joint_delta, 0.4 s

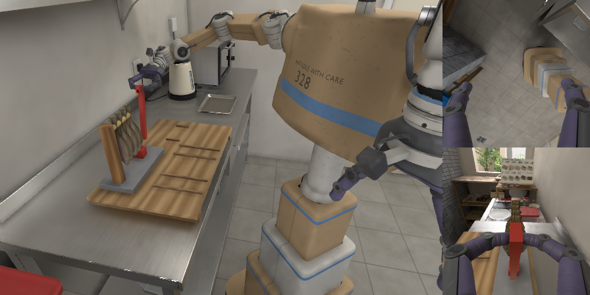R joints 58 85 -83 78 5 56 165, 457 -457 1199, 62 75 -23, 77 -64 0, 12, tips 0 -15 130, 0 13 131. L joints -25 137 43 117 -74 40 -119, 320 345 1268, 0 0 -100, 0 -100 0, 126, tips 0 75 146, 0 -74 147. Torso joints 671. Base. Camera 601 454 1531, -38 -75 -54, -89 45 1

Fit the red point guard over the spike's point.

R564483502529368443442488t500513492i500480487 L500500500499500500499500 B500500500
